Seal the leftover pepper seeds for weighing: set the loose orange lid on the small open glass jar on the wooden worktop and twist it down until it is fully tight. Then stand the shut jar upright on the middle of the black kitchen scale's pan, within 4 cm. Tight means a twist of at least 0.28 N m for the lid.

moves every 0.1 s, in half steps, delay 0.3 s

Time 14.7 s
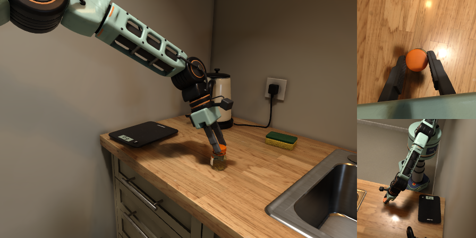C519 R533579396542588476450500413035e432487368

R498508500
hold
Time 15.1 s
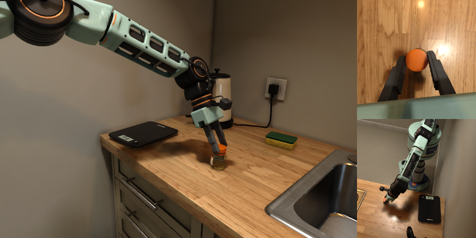C519 R532579396539587471440500420035e433493369

R488480499502490502500e484456509
R480472498500480500500
R474468498500470500500
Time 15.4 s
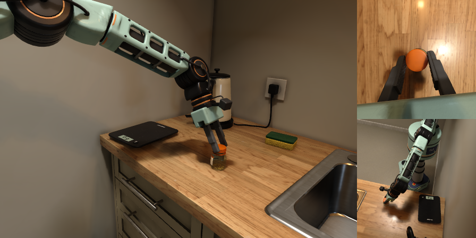C519 R532579396539587471440500420035e433493369

R468478497500464500500
R464486496500460500500
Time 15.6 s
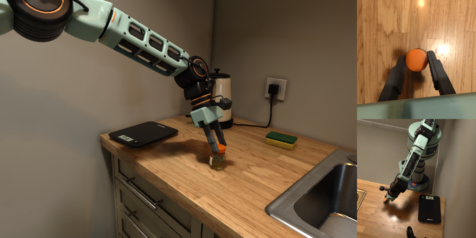C519 R532578396539588473442500418035e432491369

R462492496500458500500
R458494497500458500500
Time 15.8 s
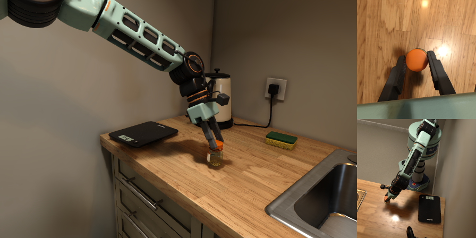C519 R529575395541588476450500414035e429484370

R460498497500458500500
R460502497500460500500
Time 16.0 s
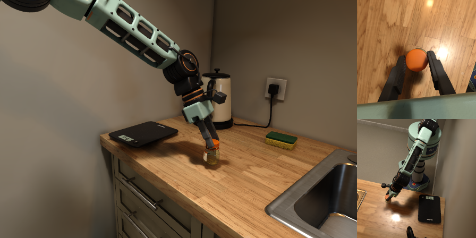C519 R527575395544588481460500408035e427477370

R462506497500460500500
R464508498500462500500
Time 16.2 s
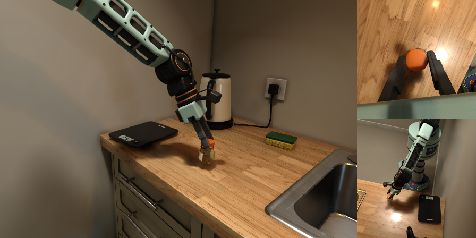C519 R523574395546588486471500404035e425471369

R470510497500466502500
R474510496500472502500
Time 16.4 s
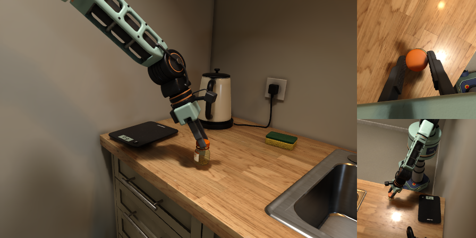C519 R520575395547588492483500402035e423466368

R480512498500480500500
R484514500500484500500
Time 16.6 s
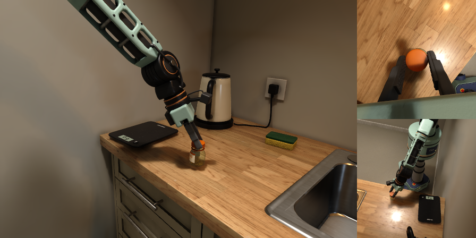C519 R517576395548588497494500400035e423462366

R485514501
R490514500502494500511
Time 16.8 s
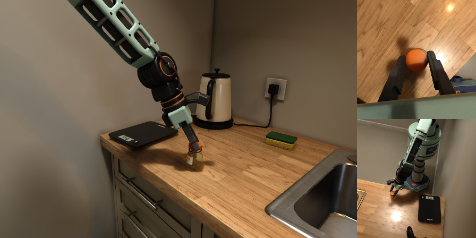C519 R515576394548588500501500400035e423460364

R494512499500498500500
R498508500500500500500
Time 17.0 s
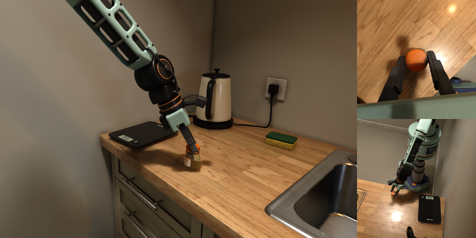C519 R514578394548588503506500400035e423459363

R500502498
R501500496500502502500
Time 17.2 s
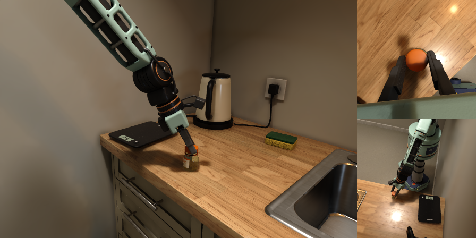C519 R513579395548588504507500400035e423459363

R498500498499500514500
R495500497498500528500
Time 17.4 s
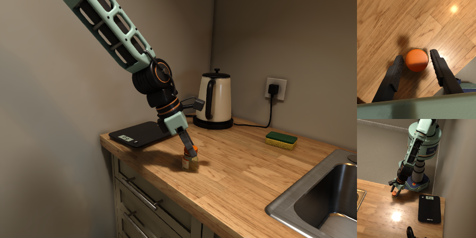C519 R513580395548588503507500400047e424460364

R492500498497500540500
R490500498497500549500
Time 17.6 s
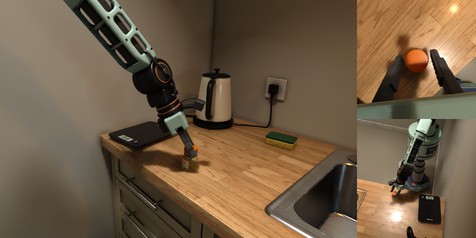C519 R513580395547588503507500400047e424460364

R488500499497500551500
R490500500497500551500
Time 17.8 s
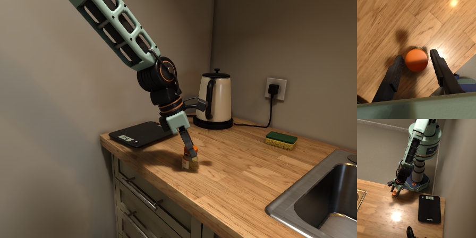C519 R512580394540592502507500400047e427460360

R490500498498500545500
R490500500498500536500
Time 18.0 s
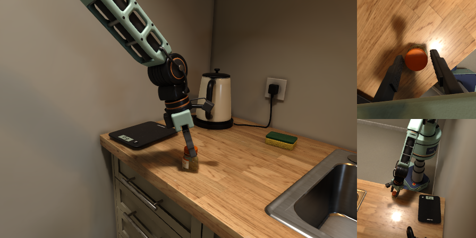C519 R511580394527596501507500400047e433461354

R492500498499500522500
hold
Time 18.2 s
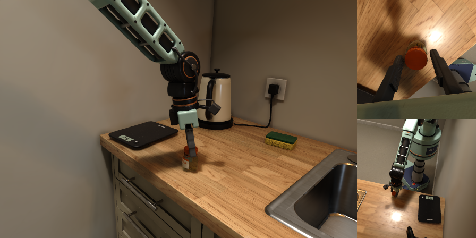C519 R511580394513599501507500400047e438466349

hold
hold
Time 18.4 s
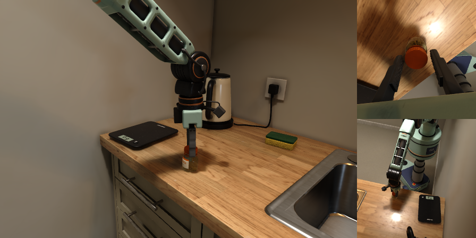C519 R510580394503600500507500400047e441471347

R502500502
R501500504500500500460
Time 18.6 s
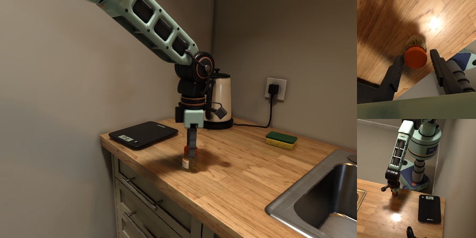C519 R510580394500600500507500400047e442473346

R499500504500500500460
R500500502500500500460
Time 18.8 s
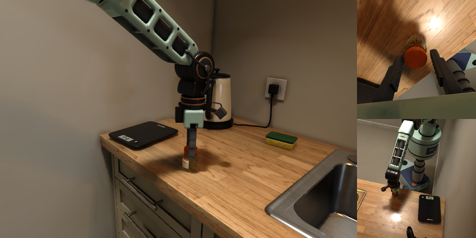C519 R510580394500600500507500400047e442473346

R500498498500500500460
R500498500500500500490
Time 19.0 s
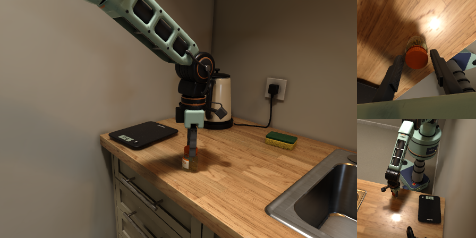C519 R510580395500600500507500400047e443473347

R500498500500500500490
R500500498500500500490
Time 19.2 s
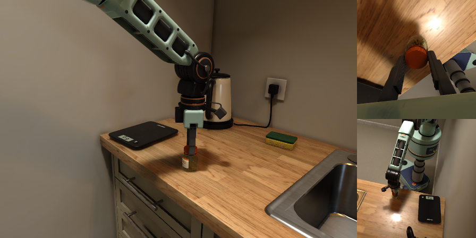C519 R510580395500600500507500400036e442474347

R500510498
R500524500500502500500
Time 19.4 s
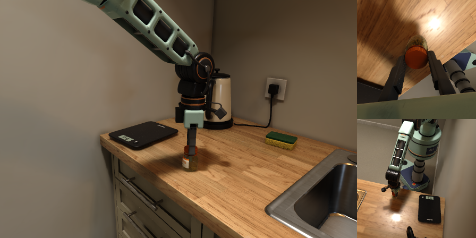C519 R510580395500600500507500400035e442474347

R498532500500516500500
R498540500500534500500
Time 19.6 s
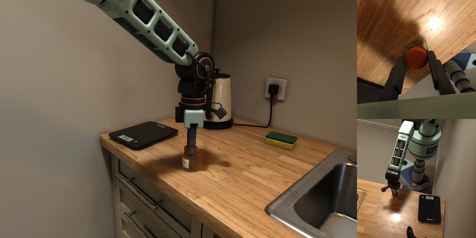C519 R510580395500600500507500400035e442474347

R500542500498558500500
R498544502498580500500
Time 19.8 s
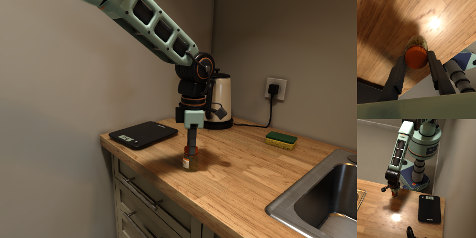C519 R510580395500600500506500400035e443474347

R498544502498602502500
R498544500498620502500
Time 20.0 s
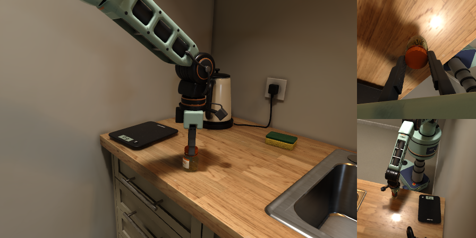C519 R510580394500600501496501400035e443475347

R498544500500630502500
R498544502500634502500e483522537
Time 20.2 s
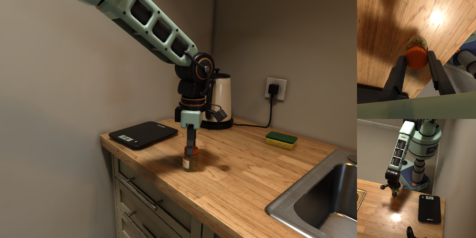C519 R510580394501600501474501403035e442475348

R498544502499636504500e483528539
R498544502499636504500
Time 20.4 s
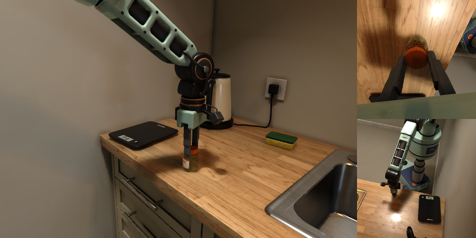C519 R510581394501600501443501418035e441474350

R498544502499636504500
R498544502501636504500
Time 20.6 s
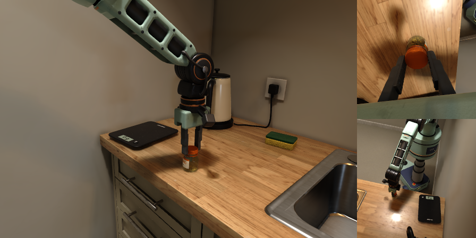C519 R510581394502600501417502445035e439474353

R498544502501636504500
R498544502501636504500
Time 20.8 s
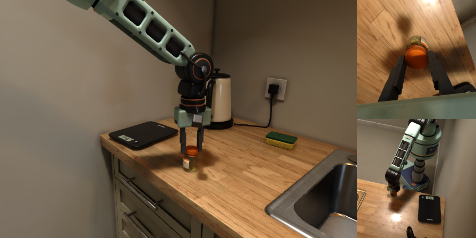C519 R510581394502600500402502480035e437474356

R496544501501636504500
R496544501502636502500
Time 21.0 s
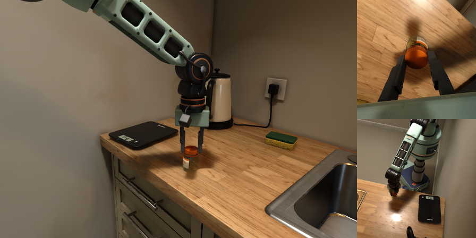C519 R510581394502600500402502518035e436475359

R496544501502636502500
R498544502503636503500
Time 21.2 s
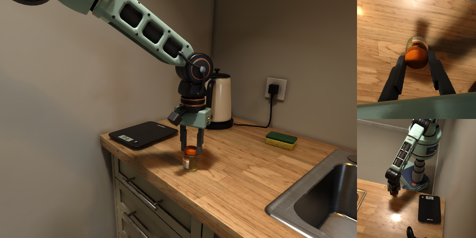C519 R510581394502600500415501553035e434476361

R498544502503636503500
R498544502503636503500
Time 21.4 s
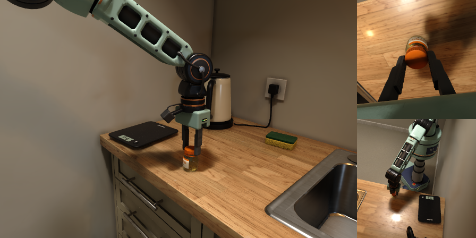C519 R510581394502600499441502581035e433477363

R498546502504636501500
R498546502504636501500e486536527
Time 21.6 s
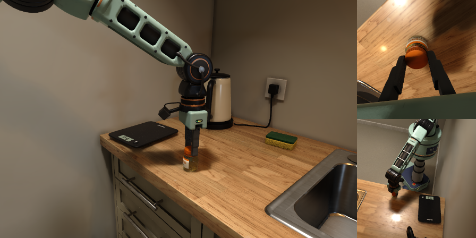C519 R510581394501600499475501597035e432478365

R498546502502636500500
R497546503502636500500
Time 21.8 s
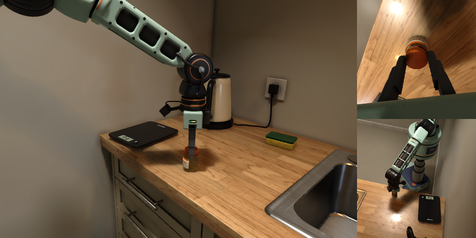C519 R510581394501600499513501599035e431479367

R495546503502636500500
R495546503502638500500
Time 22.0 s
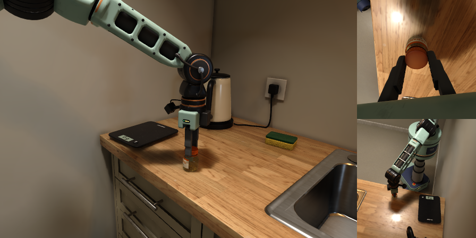C519 R510581394501600499549500587035e430480369

R495546503502638500500
R495546503502638500500
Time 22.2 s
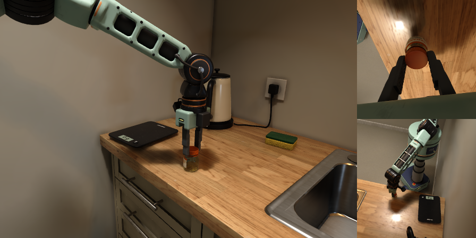C519 R510581394500600499578500563035e428482371

R495546503502636500500
R497546503500634500500
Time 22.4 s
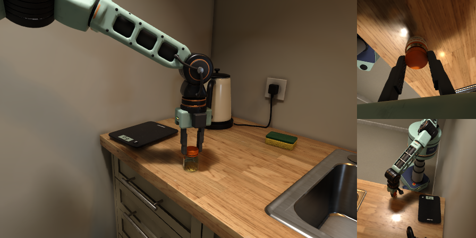C519 R510581394500600499596500529035e427484372

R497546503500626500500
R497546503500612500500
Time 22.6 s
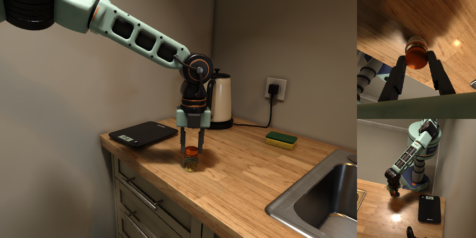C519 R510581394500600500600500492035e427485373

R498546502500592500500
R498546498500570500500e495536515
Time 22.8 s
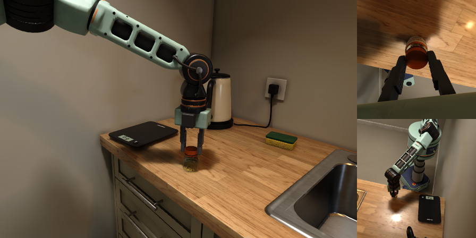C519 R510581394500600500590500456035e426486374

R498546498498544502500
R496546499
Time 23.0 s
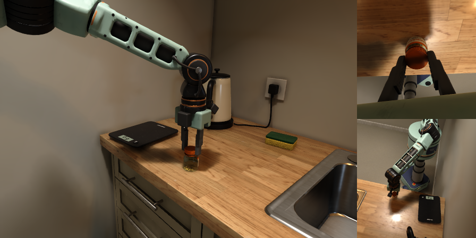C519 R510581395500600500572500431035e425487375

R496546501
hold
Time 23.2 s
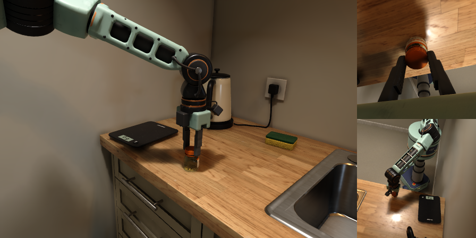C519 R510581394501600501558500419035e424488376

hold
R496528501
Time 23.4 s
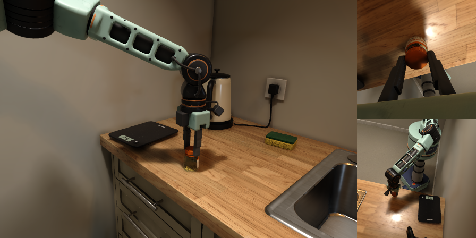C519 R510581394501600500554500416035e424489377

R495510503500502502500
R493488505
R489464514500500500500
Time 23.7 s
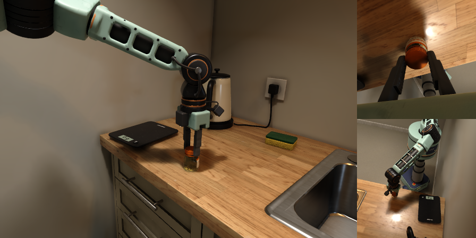C519 R510581394501600500554500416035e424489377

R476442535500488500500
R460430559500476500500
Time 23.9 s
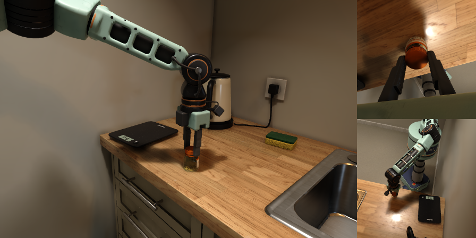C519 R510581394500600500553500415035e424488377

R444438584500462500500
R434452600500456500500
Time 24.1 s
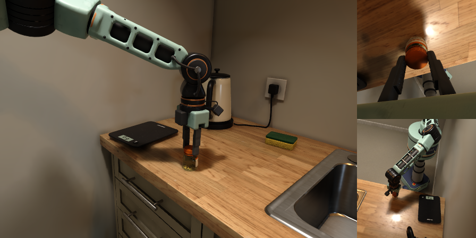C519 R509580396500600500553500415035e423487377

R428464609500454500500
R425474612500454500500
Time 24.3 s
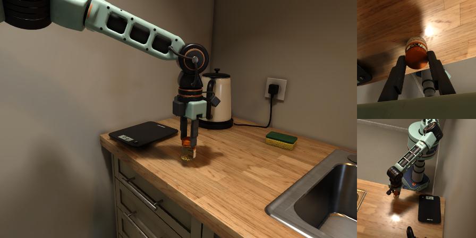C519 R507574399500600500557500418035e420483379

R426484617500454500500
R425492616500454500500
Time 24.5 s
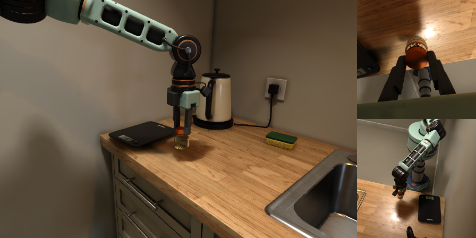C519 R502570407500600500567500426035e416480381

R425502614500454500500
R427508613500454500500
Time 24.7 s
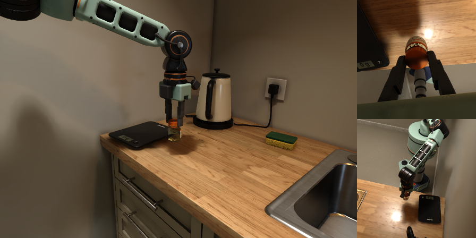C519 R496567416500600500576500435035e412479384

R427516613500456500500
R433524606500458500500
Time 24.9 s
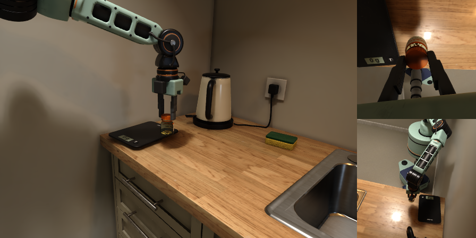C519 R490566426500600500584500446035e409480386

R440532591502468500500
R453536573502478500500
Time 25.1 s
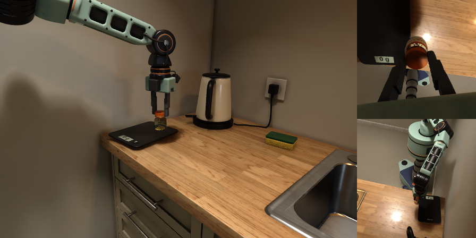C519 R484567436500600500590500457035e406482388

R469534548
R481530531
